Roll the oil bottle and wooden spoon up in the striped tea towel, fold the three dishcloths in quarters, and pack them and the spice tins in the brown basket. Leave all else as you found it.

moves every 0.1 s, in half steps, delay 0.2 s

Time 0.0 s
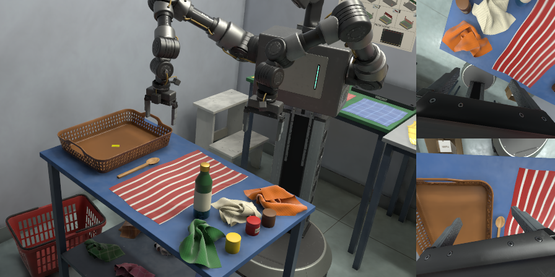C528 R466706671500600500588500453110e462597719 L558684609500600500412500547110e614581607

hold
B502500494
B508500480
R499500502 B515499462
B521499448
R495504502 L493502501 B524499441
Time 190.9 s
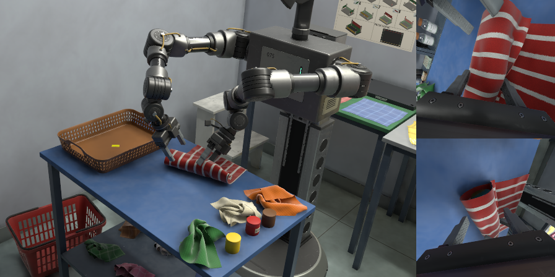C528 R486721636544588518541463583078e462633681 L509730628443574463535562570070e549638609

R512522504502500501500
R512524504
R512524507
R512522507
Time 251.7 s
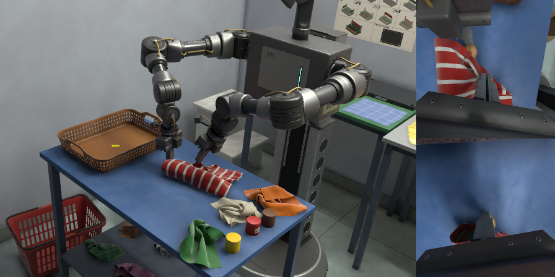C528 R479736636507600496552500585000e456644692 L505728633462591519568514572002e569645576

R489502508
R489502508
R487502507
R487504507
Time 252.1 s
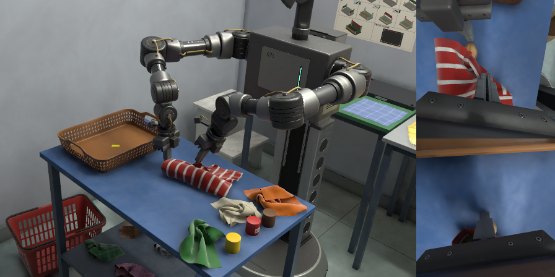C528 R476737638507600496552499585000e455644694 L505728633462591519568514572002e569645576

R491504504
hold
hold
R500500500500500500540
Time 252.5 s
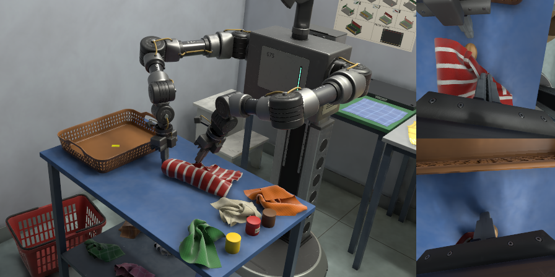C528 R474738639507600496552500585000e455644695 L505728633462591519568514572002e569645576

R500498500500500500540
R502496501500500500540
R504496500500500500537
R505496498
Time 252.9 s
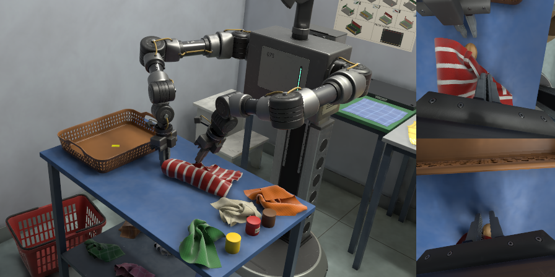C528 R474737639507600496552499585024e455644695 L505728633462591519568514572002e569645576

R506498497
R506500497
hold
hold
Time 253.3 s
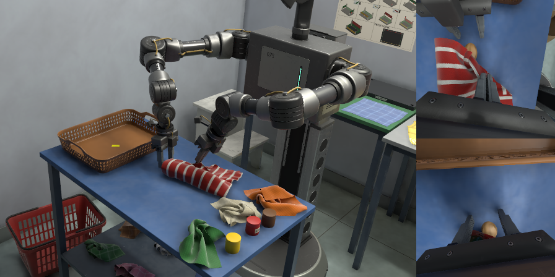C528 R475737639507600496552499585054e455644695 L505728633462591519568514572002e569645576

hold
R505500498501502503500
R512500495502504505500
R514500491502504505500
R513502493503504504500
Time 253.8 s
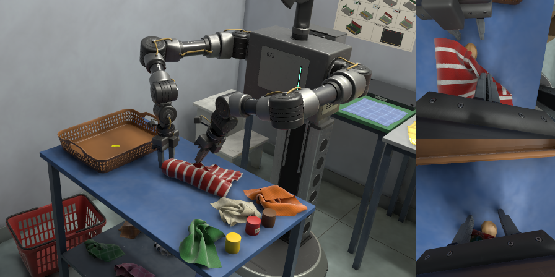C528 R476737638506600497553500585054e455644694 L505728633462591519568514572002e569645576

R515502492503502504500
R516500491
R517500489
R517500489
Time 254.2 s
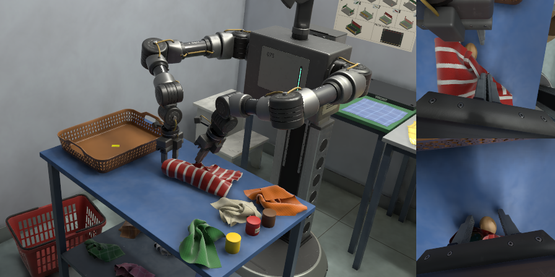C528 R479737636503600498555500584054e457644690 L505728633462591519568514572002e569645576

R517500489
R517500489
hold
R504500497
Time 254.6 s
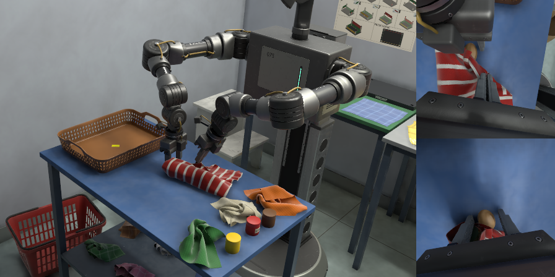C528 R483737634503600498555500584054e458645687 L505728633462591519568514572002e569645576

hold
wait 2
R502504501
R502506501
R500506500
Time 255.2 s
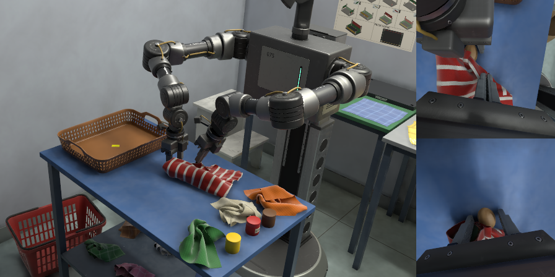C528 R484737633503600498555500584054e459645686 L505728633462591519568514572002e569645576

R500504500
hold
R500506500
hold
hold
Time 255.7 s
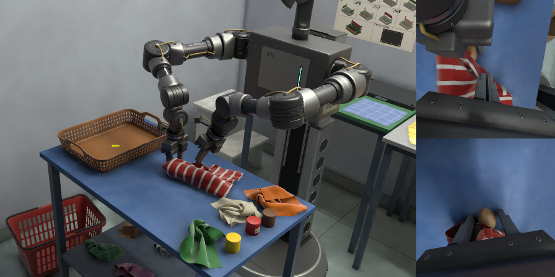C528 R484738633502600497555501584054e459645686 L505728633462591519568514572002e569645576

R502504501501500498495
hold
hold
R500504500503500499495
R500504500503500499495
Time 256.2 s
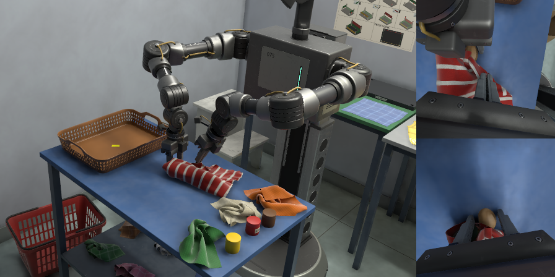C528 R484738633503600497555501584049e459646686 L505728633462591519568514572002e569645576

R501504503502500501495
R501506503500500500495
R501504503501500498495
hold
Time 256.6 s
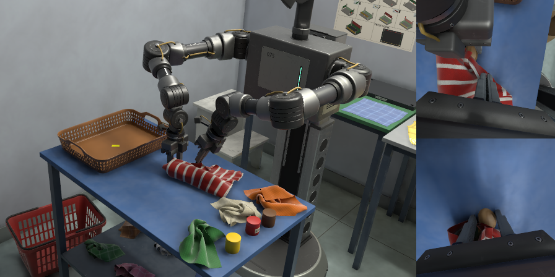C528 R484738633502600497555501584040e459645686 L505728633462591519568514572002e569645576

R500504500503500499495
R500506500
R502506501502500501495
hold
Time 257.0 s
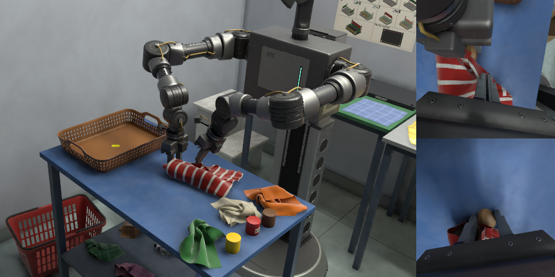C528 R484738633503600498555500583039e459646686 L505728633462591519568514572002e569645576

hold
hold
R501508503
hold
R501506503
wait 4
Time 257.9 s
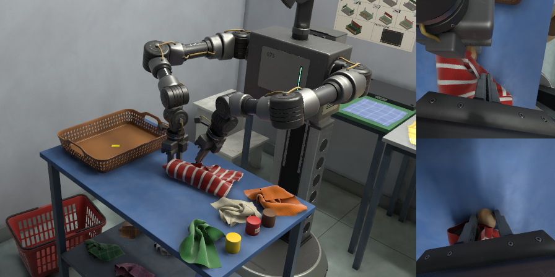C528 R484738633502600497555501583039e459646686 L505728633462591519568514572002e569645576

R500508500501500498504
R498506504
R494504506
R489504508
R488504509
R488504509
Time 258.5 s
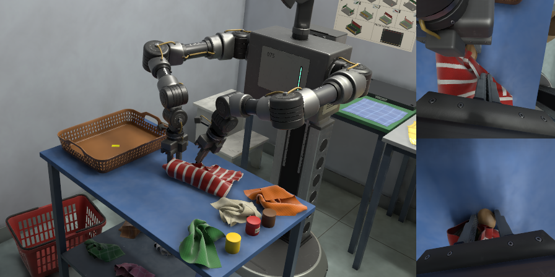C528 R483738634503600497555501583038e459646687 L505728633462591519568514572002e569645576

R488502509
R486502509
R486504509
R488502509
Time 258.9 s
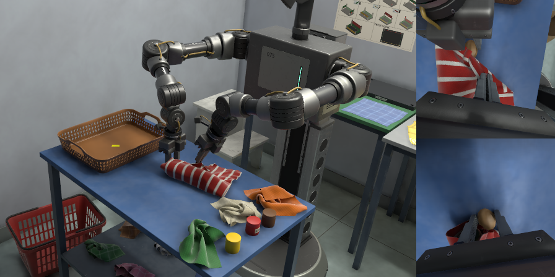C528 R481738635503600497555501583038e458646689 L505728633462591519568514572002e569645576

R488502509
R488504509
R487502507502500501500
R486502509
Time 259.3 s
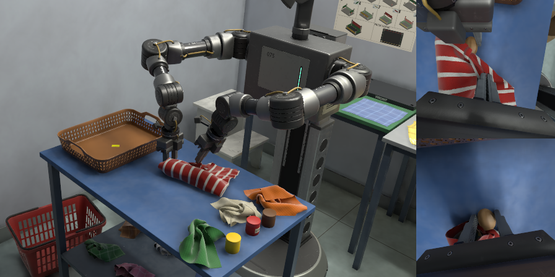C528 R479738636503600497555501584038e457645690 L505727633462591519568514572002e569645576

R486502509
R492502507
hold
hold
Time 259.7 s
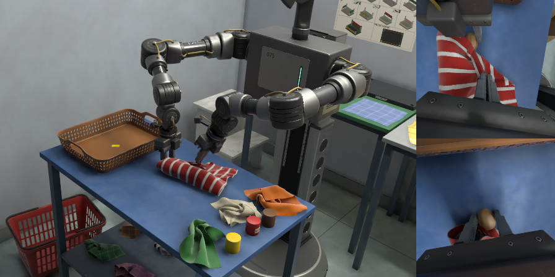C528 R477738638503600498555500584038e456645692 L505728633462591519568514572002e569645576

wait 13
L501500498
L502500496
L506500494
L506500492
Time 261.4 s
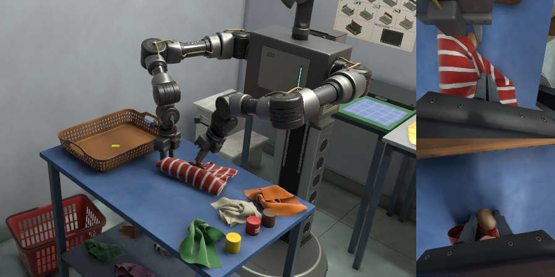C528 R477738638503600498555500583038e456645692 L505728633462591519568514572002e569645576

L505502491
L504502493
L506500494
L506500494
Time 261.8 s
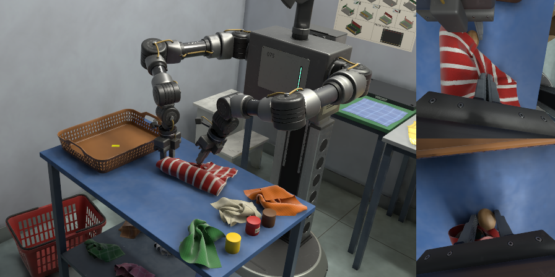C528 R477738638503600498555500583038e456645692 L506728632462591519568514572002e570645574

L505500491
L505500491
L506500492
L506500492
